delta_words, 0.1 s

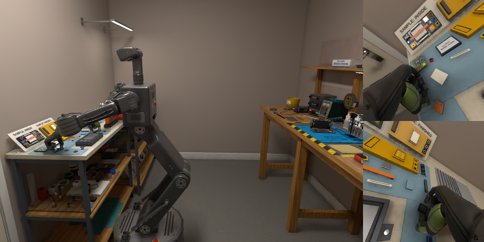R -662 514 1648, 1 100 1, -91 0 42, 19, tips 17 23 106, 17 71 107, 6 43 74, -10 40 66, -22 39 60. L -756 516 1265, 0 100 0, 100 0 -5, 6, tips 18 -31 107, 18 -60 108, 6 -44 67, -10 -41 59, -21 -40 53. Base. Camera 518, 0 25 97, 100 1 0

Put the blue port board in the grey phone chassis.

R down 6 open 1t500500500i500500500m500501501r500500500l500500501 L down 1 tipaway 0 close 6t500498498i500505498m500500500r500500500l500500500 B500500500
